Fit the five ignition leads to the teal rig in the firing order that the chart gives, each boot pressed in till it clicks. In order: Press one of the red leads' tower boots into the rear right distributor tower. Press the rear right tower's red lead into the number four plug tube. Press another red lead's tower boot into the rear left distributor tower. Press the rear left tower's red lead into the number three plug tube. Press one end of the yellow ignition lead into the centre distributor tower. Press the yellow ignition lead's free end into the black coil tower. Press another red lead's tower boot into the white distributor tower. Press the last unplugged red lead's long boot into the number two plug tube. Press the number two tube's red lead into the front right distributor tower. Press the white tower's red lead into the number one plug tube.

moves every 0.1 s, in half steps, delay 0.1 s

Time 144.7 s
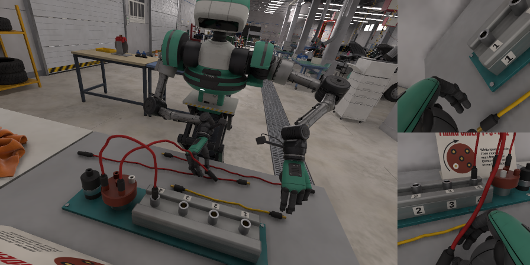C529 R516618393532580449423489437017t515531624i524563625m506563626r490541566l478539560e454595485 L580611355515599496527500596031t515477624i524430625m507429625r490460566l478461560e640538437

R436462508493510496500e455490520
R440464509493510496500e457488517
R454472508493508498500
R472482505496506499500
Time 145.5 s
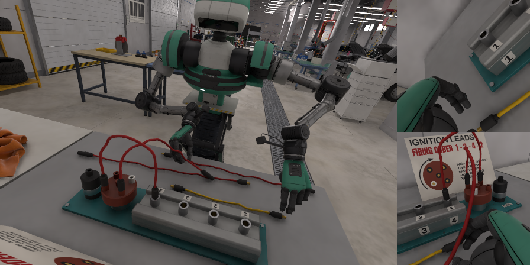C529 R499608395529574440417488445017t515531624i524563625m506563626r490541566l478539560e442592492 L580611355515599496527500596031t515477624i524430625m507429625r490460566l478461560e640538437

L489496507503500503500
L479494514506500507500
L458492523512502514500
L441490534520502520500
L426488542523500525500
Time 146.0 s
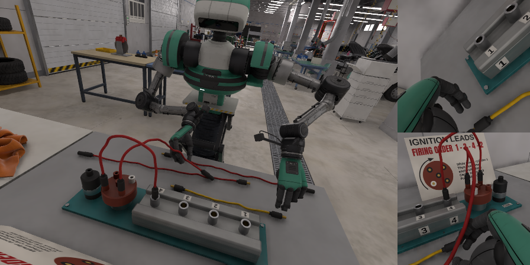C529 R499608395529574440417488446017t515531624i524563625m506563626r490541566l478539560e443592492 L576610358510600500528497596031t515477624i524430625m507429625r490460566l478461560e639538436

L419486547525500527500
L415486548527500526500
L415486548528498528500
L413486549528496528500
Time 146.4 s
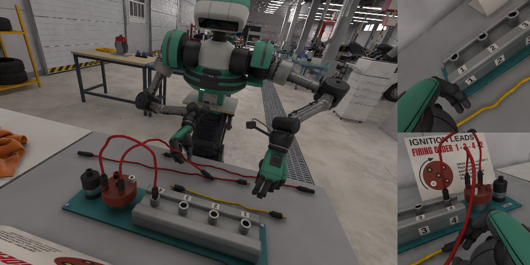C529 R499608395529574440417488446017t515531624i524563625m506563626r490541566l478539560e443592492 L559607368492598518529485594031t515477624i524430625m507429625r490460566l478461560e637539433

L414488551528496528500
L416490550527496526500e480510478
L421496547525496525500
L435506537520496520500
